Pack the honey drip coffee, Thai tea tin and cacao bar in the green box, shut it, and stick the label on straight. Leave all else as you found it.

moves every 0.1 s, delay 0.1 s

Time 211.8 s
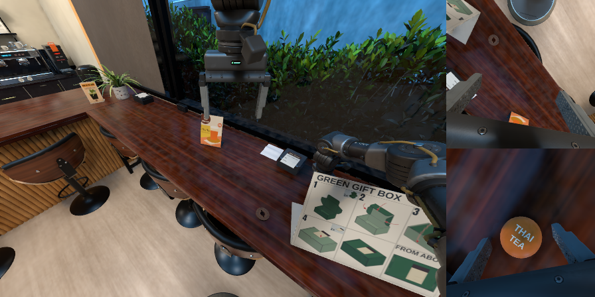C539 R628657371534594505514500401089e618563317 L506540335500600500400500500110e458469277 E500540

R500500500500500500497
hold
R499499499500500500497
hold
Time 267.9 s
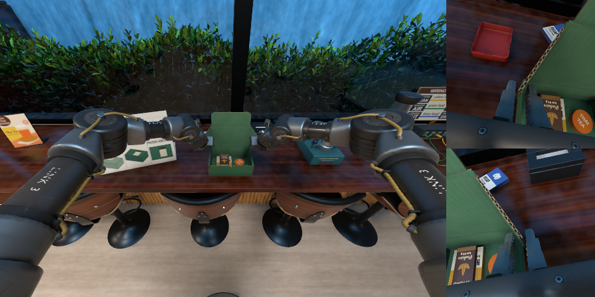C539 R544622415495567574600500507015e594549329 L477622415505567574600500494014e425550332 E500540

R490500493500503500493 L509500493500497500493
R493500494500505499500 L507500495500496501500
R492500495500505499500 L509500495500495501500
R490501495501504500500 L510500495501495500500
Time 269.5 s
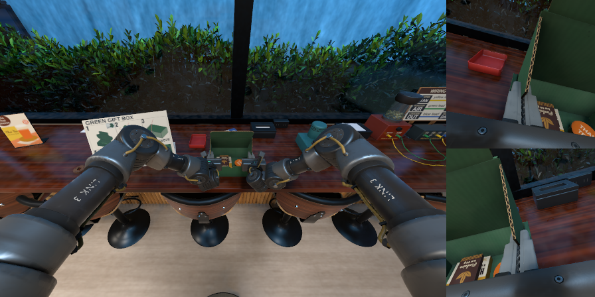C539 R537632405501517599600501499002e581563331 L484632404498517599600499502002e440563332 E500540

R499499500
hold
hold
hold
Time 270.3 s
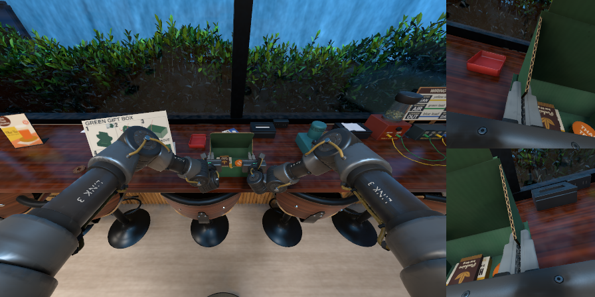C539 R537632404501516599600501499003e581564331 L484632404498515599600499502002e441563332 E500540

hold
hold
R500499490499500500500
R500497473496500500500
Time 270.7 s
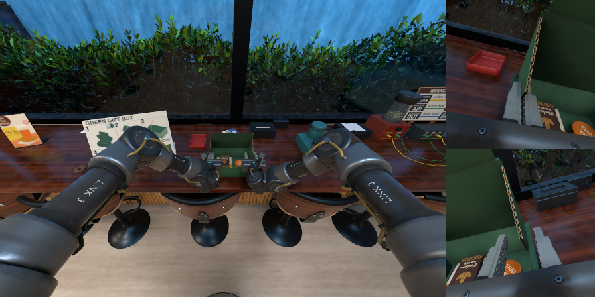C539 R537632404501516599600501499038e581564331 L484632404499515599600499502002e441563332 E500540

R503497463490498501500e528489495
R506497464482495502500e561498483
R512492469479490504500e582504471
R519478476482483510500e590499458
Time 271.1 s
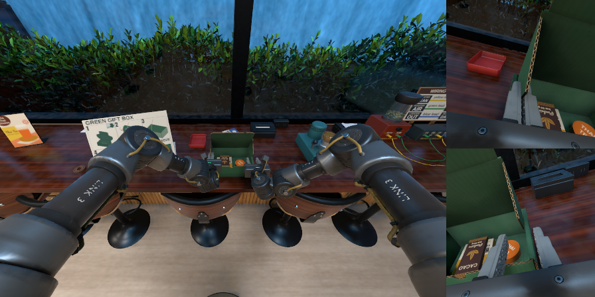C539 R538631391497531595600502502038e595561328 L484632404499515599600499502002e442563332 E500540

R519465481483481517526e580481455
R511454484481485522500e555461464
R500446487477491525500e532450474
R489444491473499527500
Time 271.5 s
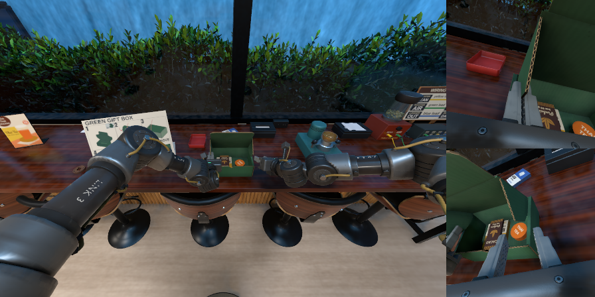C539 R544618382467550580594527521039e624553312 L484632404498516599600499502002e440563332 E500540

R481444497471505527500
R475445504471510527500
R470449510470514527500
R466454517470517526500e472475516
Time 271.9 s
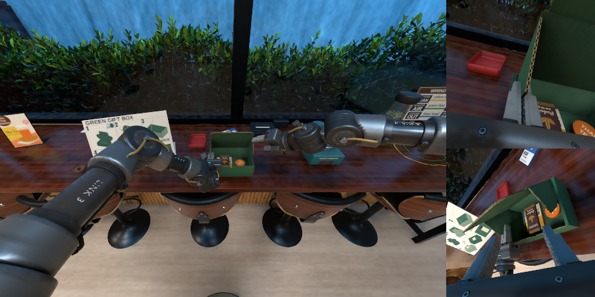C539 R537594380448560560575567498064e627536309 L484632404498515599600499502002e441563332 E500540

R463462524469520525500
R460472532468522524500
R462488539469523521500
R469505545471523516500 L500500500
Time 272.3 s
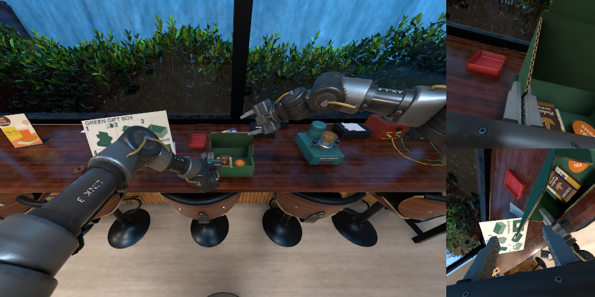C539 R521577391439564547538575446064e612529318 L484632404498515599600499502002e441563332 E500540

R478520545475521511500
R487528541480516506500
R494526530487511502500
R498514515494506500500
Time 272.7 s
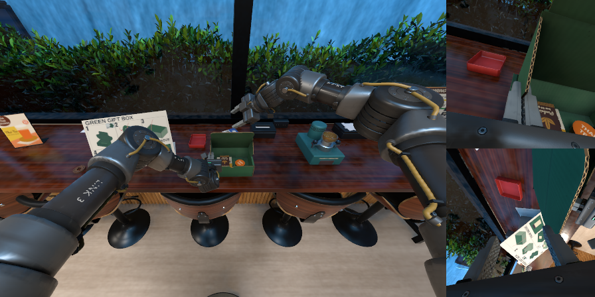C539 R511584409440570539505552415064e588535329 L484632404498515599600499502002e441563332 E500540

hold
hold
hold
hold
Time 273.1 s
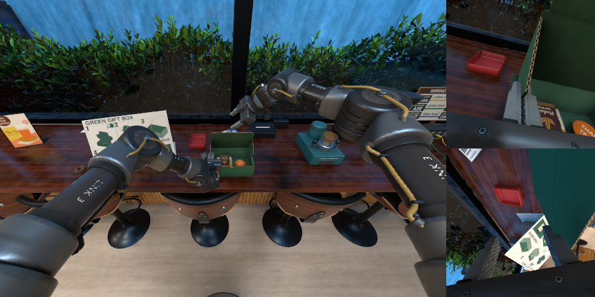C539 R510587413442572538500547412064e581536331 L484632404499515599600499502002e441563332 E500540

hold
L499499499
hold
hold
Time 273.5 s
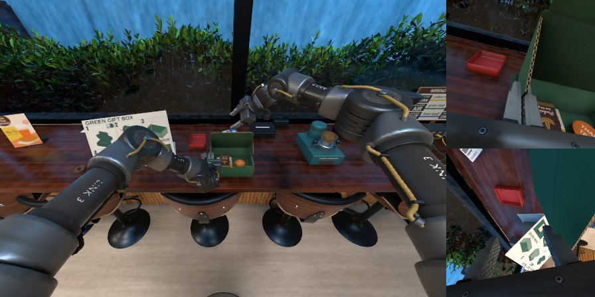C539 R511587413442572538500547412064e581536330 L484632404499515599600499502002e441563332 E500540

R500506493500499500500
R500513485500497499500
R501516480498498499500
R501516480495499500500
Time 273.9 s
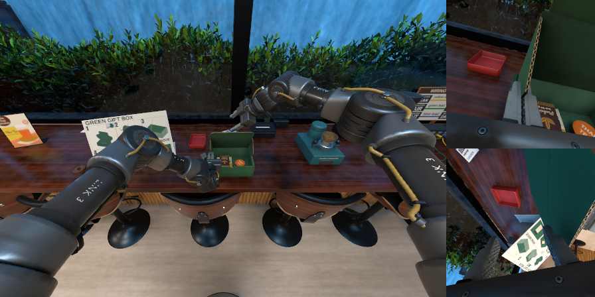C539 R511590410442572537502547412064e584538330 L484632404498516599600499502002e441563332 E500540

R501519482493500500500e507505499
R501522485492500500500 L500500500
R500525490492500499500
R500526494492500499500
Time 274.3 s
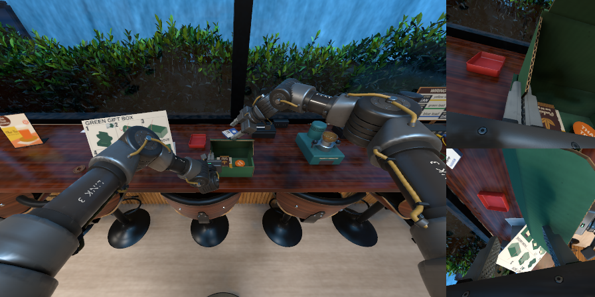C539 R511597403441575531502540408063e588540330 L484632404499514599600499501002e442563332 E500540

R501526497492499499500
R501525500492499499500
R501524503493500499500
R500523506494500499500
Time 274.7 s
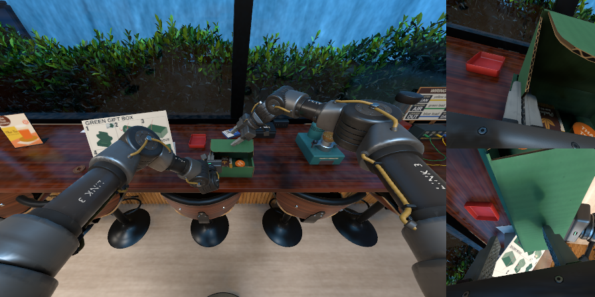C539 R511606402441578522503529404064e583544331 L484632404499514599600499501002e442563332 E500540

R500522506494500499500
R500519506495500499486
R500511505
hold
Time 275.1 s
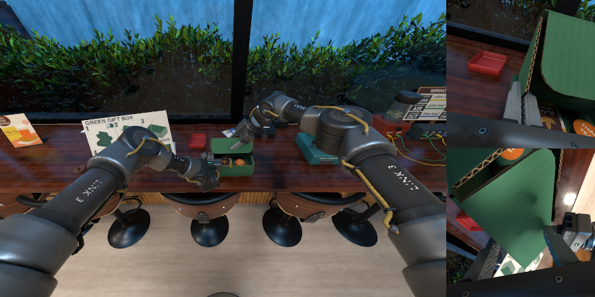C539 R511615404442580514503520402064e572549333 L484632404497516599600500503002e440563332 E500540

hold
hold
hold
L500499499501500499514
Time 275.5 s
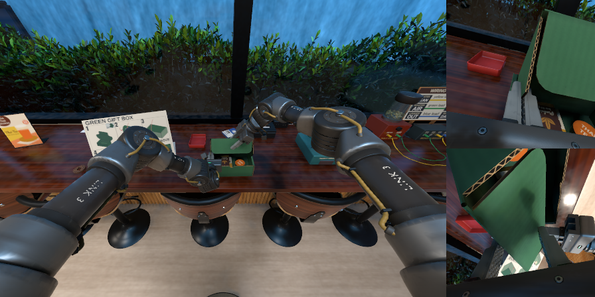C539 R511615404442580514503520402051e571549333 L484632404498516599600499502002e441563332 E500540

hold
hold
L500500500500501500500
L500500498
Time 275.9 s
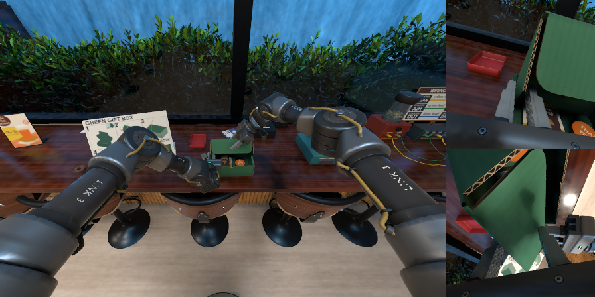C539 R511616404442580515503520402051e571549333 L484631404498515599600499502016e441563332 E500540

L500499487500499500500
L500497476500497500500
L500496472
L499495476499500500500
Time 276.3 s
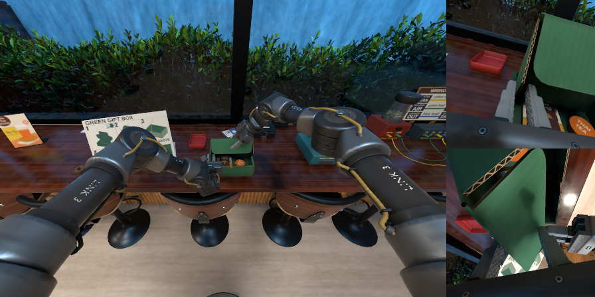C539 R511616404442580514503520402051e571549333 L484631398497515599600499503016e438564332 E500540

L496498487495506501500
R500501500 L492502498489513501500
L488503503486515502500e494448501
L486504503485515503500e470465498
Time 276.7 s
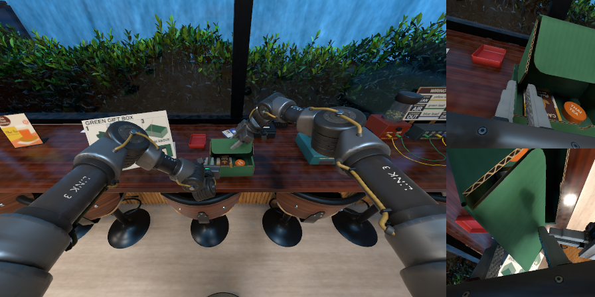C539 R511616404442580515503520402051e571549333 L483630392506523597600500494016e434556333 E500540

L487504502486514502500e457486496
L491506506492510500500e468503496
L497510511e484513499
L502513509499501500500e494518500
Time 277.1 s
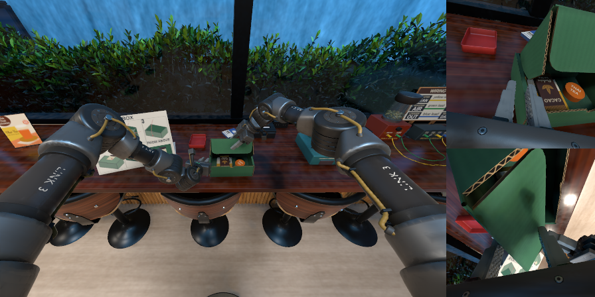C539 R511616404442580515503520402051e572549333 L478632394522540589597500476016e421548332 E500540

R501502500e499502500 L503511505e496515499
R501505497504500500500e518503499 L501506502e499509499
R501510493509500500500 L500502501e499504500
R501513490514500500500
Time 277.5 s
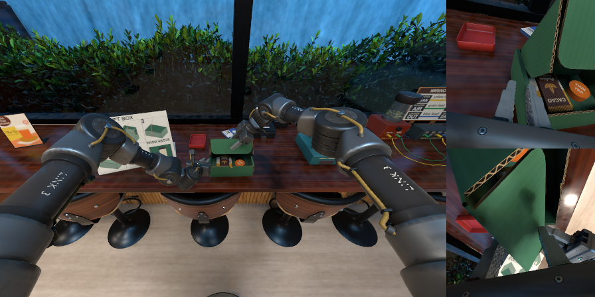C539 R511616404442580516503522403051e574550333 L478636396523541588597499475016e419554331 E500540

R501516489517500500500
R501517490518500501500
R501518490518500501500
R501518491518500501500
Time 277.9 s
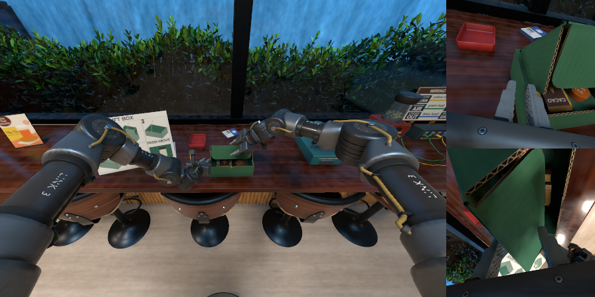C539 R511622400442573535503545411050e592557330 L478636396523541588597499475016e419554331 E500540

R501517493515500501503
R501514493505500500500
R501510492495500500506
R500506493486500500500
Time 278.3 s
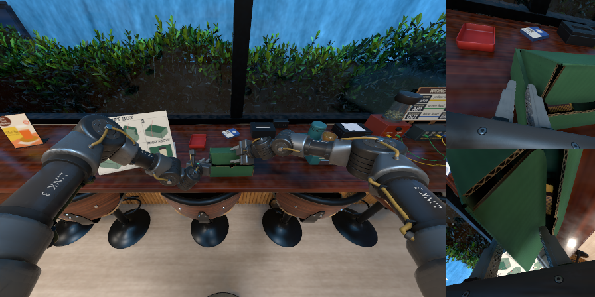C539 R511629396441565548502561421054e600565326 L478636396523541588597499475016e419554331 E500540

R500506492481500499504
R500506491480500499500
R500508491481500499500 L498500499
R500510492486500499500 L491489493e482495497
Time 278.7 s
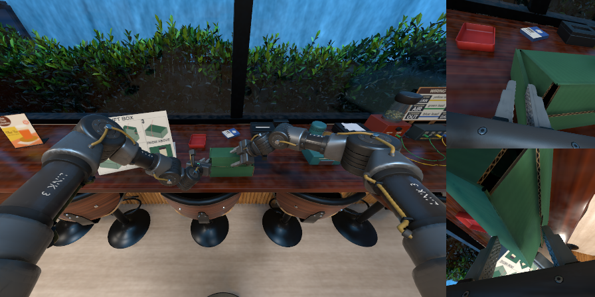C539 R512631392442575532502541409062e595563328 L478636396523541588597499475016e419554331 E500540

R500512493491500499500 L481477487499499499500e461493492
R499513494494500500500 L470472484497493489500e441505483
R499512495496500500503 L461476485495487479514e432520474
R499511497 L453488491495486473500e432534466
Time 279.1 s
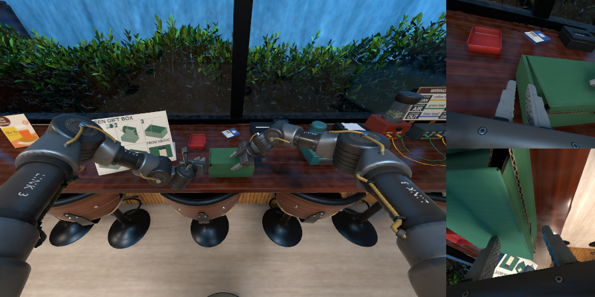C539 R511635389442579520503527404062e590563329 L473630392522541588597497477016e403554327 E500540

R499509499e497501501 L448498498497489471500e437537458
R500507500e499500499 L446506502498492471500
R500501500 L446507504498494472500
R501485500 L447507503497496472500
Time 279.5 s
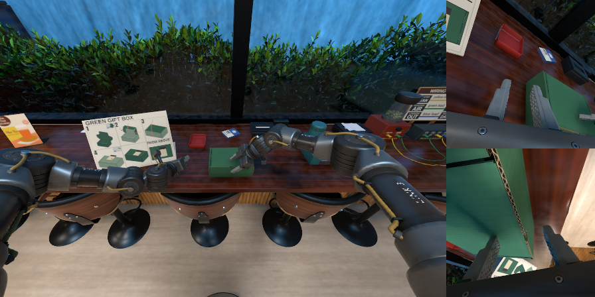C539 R512639389442579518503524403065e590564329 L453626389522539589590458496030e377567311 E500540

R501466501 L448506503497496472500
R503452502502500500500 L448505502496497471500
R507447503503500499460 L447503502495497469500e479505473
R514447506502501500460 L447500502494497468500
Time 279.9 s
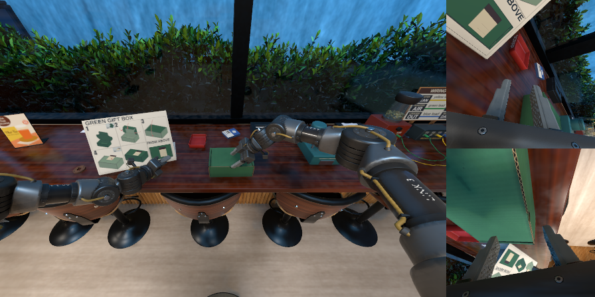C539 R512627389442579519502525403065e592558329 L427629391532531589560420506030e363571296 E500540

R520448510501502501460 L449497502493497467500
R527452513501502501500 L455495501492497469500
R529453515501502501460e511469493 L463493500492497473500
R531455515502502500464 L479494500496499484500
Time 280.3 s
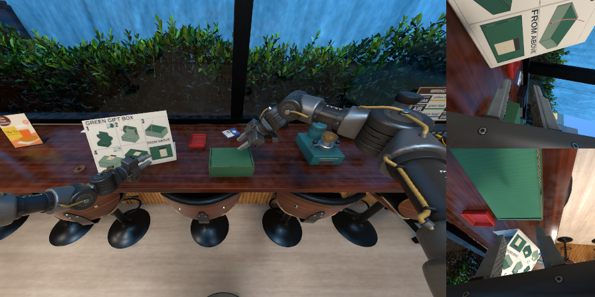C539 R520604393442578523500528404036e599545327 L405628391541522588516403517030e357573286 E500540

R532455516503502500500 L493497500499500495500
R534457517505502500500
R534458518507502500500
R531462517508502499500
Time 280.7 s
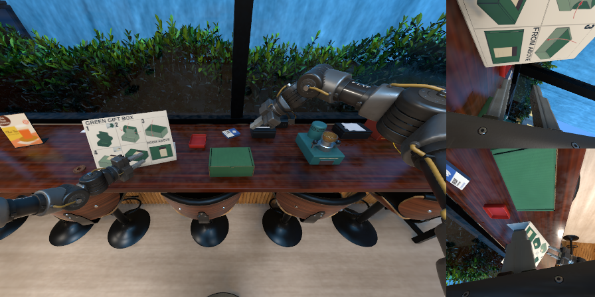C539 R534585400443577529497533406000e603533324 L399627391543519588502402521030e356573284 E500540

R524468515508502499500
R513481508
R504493503502501499500
hold
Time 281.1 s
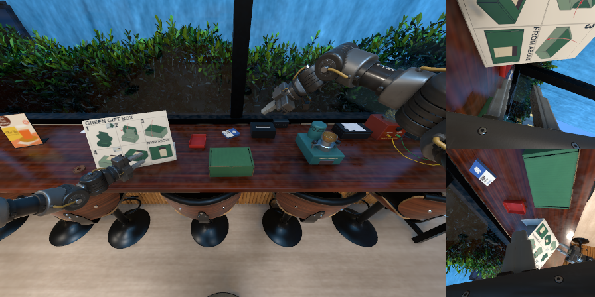C539 R544571406444574537495542409000e605526321 L399627391543520588502402521030e355573284 E500540

R500501501500500500500
hold
hold
R500500499
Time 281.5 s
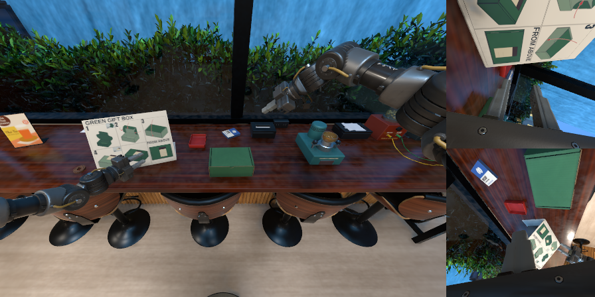C539 R545571406445574538495542410000e605526320 L399627391543520588502402521030e355573284 E500540

hold
B500500502
B500500508
B500500518
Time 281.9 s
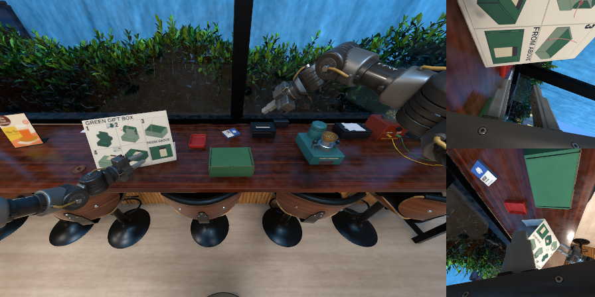C539 R545571406445574538495542410000e605526321 L399627391543520588502402521030e355573284 E500540

B500500528
R497499500 L497500499 B500500536
R496499500 B500500544
L498500499 B500500552
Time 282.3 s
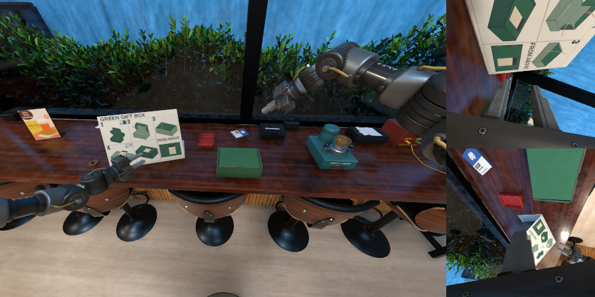C539 R544571406445574538495542410000e605526321 L399627391543520588502402521030e355573283 E500540

B500500560
R499500499 B500500565
L499500499500499500500 B500500570
B500500574
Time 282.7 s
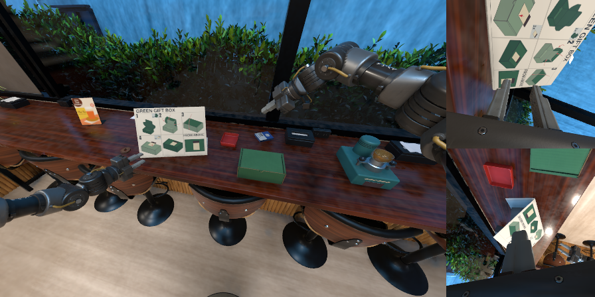C539 R544572406445574538495542410000e605526321 L399627391543520588502402521030e355573283 E500540

L499500499 B500500577
R499499500 B500500580
B500500581
B500500580
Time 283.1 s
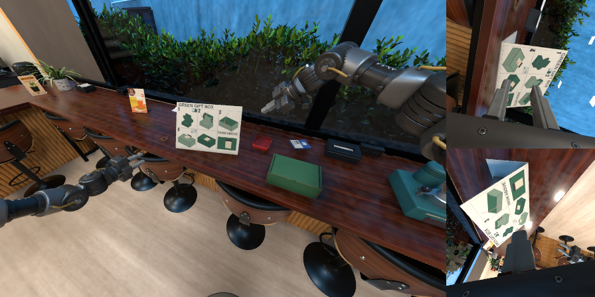C539 R544572406445574538495542410000e605526321 L398627391542520588502402521030e355573283 E500540

B500500580
B500500577
B500500576
B500500569
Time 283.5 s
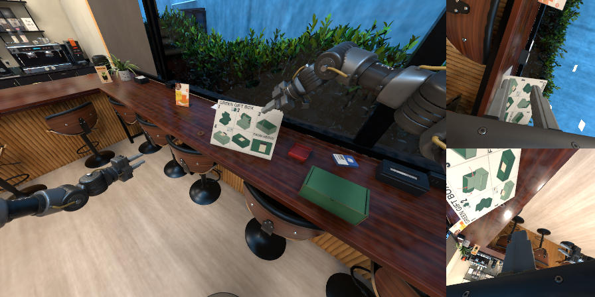C539 R544571406445574538495542410000e605526321 L398627391542520588502402521030e355573283 E500540

R501500499 B500500565
B500500558
R502500499 B500500552
L502499500 B500500544
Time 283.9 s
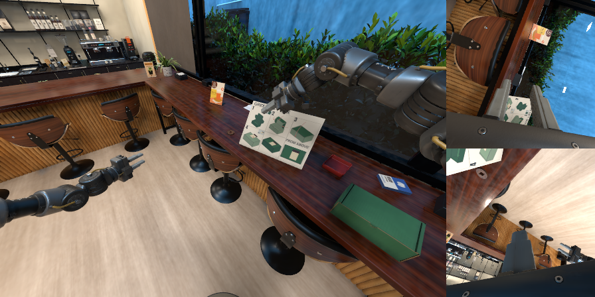C539 R544571406445574538495542410000e605526321 L399627391542520588502402521030e355573283 E500540

B500500535
R502500500 B500500527
L502500500 B500500518
R503500499 B500500509
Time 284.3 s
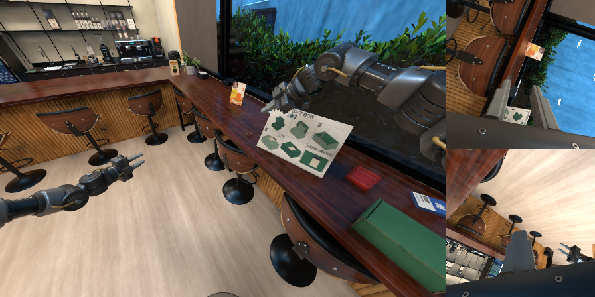C539 R544571406445574538495542410000e604526322 L399627391542520588502402521030e355573282 E500540

L503499501500501500500 B502500502
B508500499
L501500501 B516500499
B524500500
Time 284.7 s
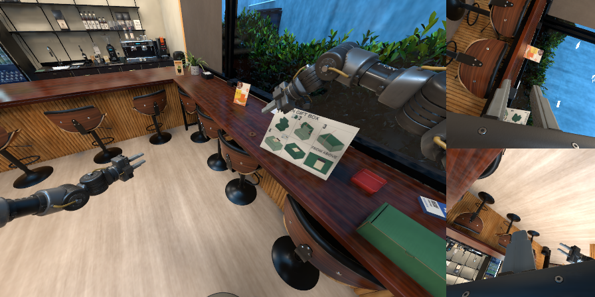C539 R544571406445574538495543410000e605526322 L399626392543519588502402521030e355573285 E500540

B531500500
B538500499
B544500499
B550500500
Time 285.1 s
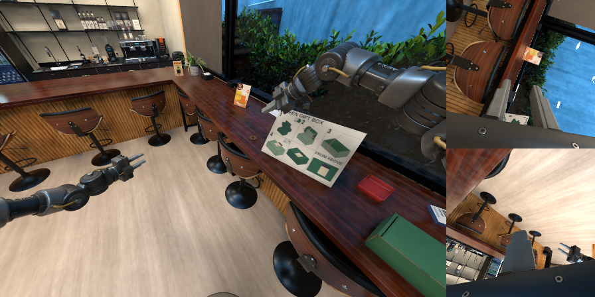C539 R544571406445574538495543410000e606526321 L399627391543519588502402521030e356573284 E500540

B555500500
B559500500
B562500500
R500501502 B565500500
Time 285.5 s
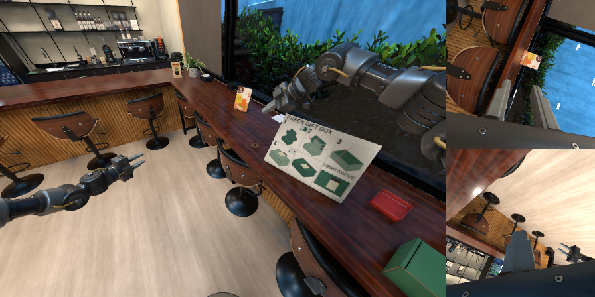C539 R544571406445574538495543410000e605526325 L399627392543519588502402521030e355573288 E500540

B567500499
B567500499
B568500500
B567500500
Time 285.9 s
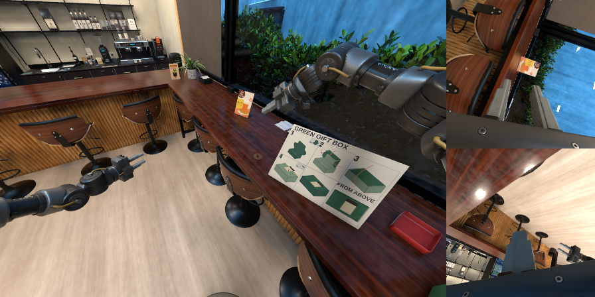C539 R545572406445574538495542410000e605526321 L399627391543520588502402521030e355573284 E500540

B565500500
B561500500
B559500500
B553500499
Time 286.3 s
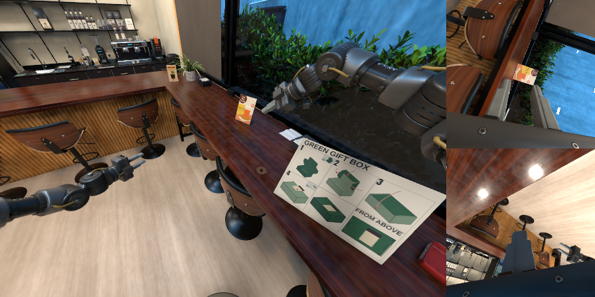C539 R544572406445574538495542410000e605526320 L399627391543520588502402521030e355573283 E500540

B549500499
B543500500
B537500500
B530500500
